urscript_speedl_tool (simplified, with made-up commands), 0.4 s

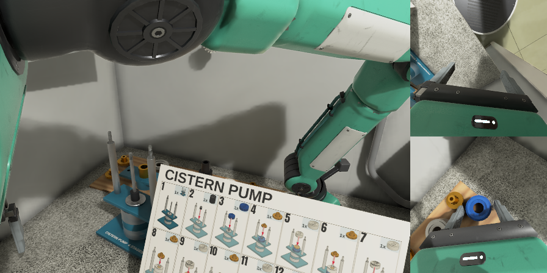R 316 587 689, 51 82 27, 46 0 -89, 73. L -386 460 440, 0 100 0, -93 0 -36, 110. Base. Camera 1402, 0 46 89, 100 0 0

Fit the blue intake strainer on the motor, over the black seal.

right: speedl(in_tool([-0.001, 0.001, 0.000, 0.01, 0.01, 0.00]), a=5)
right: rq_move(149)
left: speedl(in_tool([0.000, 0.000, 0.000, 0.00, 0.00, 0.00]), a=5)
left: rq_move(0)
set_base([0.000, 0.000, 0.000])
